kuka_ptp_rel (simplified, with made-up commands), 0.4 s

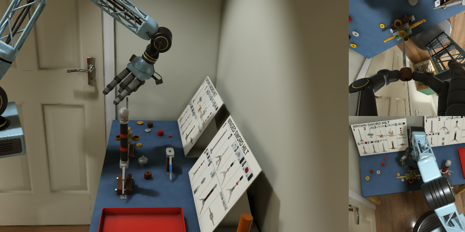R joints -18 29 -32 101 29 86 119, 595 32 299, -40 36 -84, -78 -61 11, 24, tips 0 -27 158, 30 108 170, 0 21 160, -30 107 170. Torso joints 447. Camera 113 -1361 791, 42 82 -37, 90 -44 4

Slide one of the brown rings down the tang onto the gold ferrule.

PTP_REL {A1 0.32, A2 0.28, A3 0.36, A4 0.91, A5 0.88, A6 -1.63, A7 -1.19}
GRIP(9.4)
SET_index({index_x 0.0, index_y 2.1, index_z -1.4})
SET_ring({ring_x 0.0, ring_y 1.1, ring_z -0.4})
